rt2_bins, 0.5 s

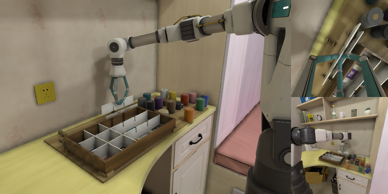R 623 -450 90, 1 0 -100, -92 40 -1, 0, tips 0 -8 199, 5 4 199, -3 4 199. Base. Camera 199 515 494, 26 -91 -34, -96 -28 0

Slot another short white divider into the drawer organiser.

0 128 127 142 128 129 128 240 128 128 128 128 128 128 128 128 128 128 128 128
